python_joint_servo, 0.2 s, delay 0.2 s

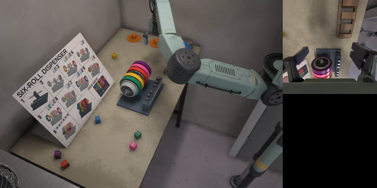R joints -49 107 80 90 73 100 28, 754 17 164, -1 0 -100, -95 -31 0, 117. Torso joints 614. Base. Camera 180 765 864, 45 -49 -74, -74 -67 -1
arm.servo_j([-0.856, 1.864, 1.404, 1.571, 1.272, 1.737, 0.491])
arm.gripper.move(0.117)
torso.move(0.614)
base.move(0.000, 0.000, 0.000)

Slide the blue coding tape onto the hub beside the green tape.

arm.servo_j([-0.692, 1.878, 1.425, 1.627, 1.249, 1.689, 0.276])
